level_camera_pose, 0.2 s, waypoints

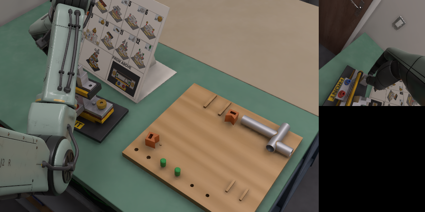R -270 622 759, 8 99 10, -79 0 62, 0, tips 20 43 148, 22 65 151, 8 54 76, -14 51 67. Base. Camera 819, 0 73 69, 100 1 0
R432656440508599510421500562000t500500500i500500500m500500500r500500500 B500500500

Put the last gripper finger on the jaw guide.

R434657441502600507422497562000t502513496i502488495r500499501
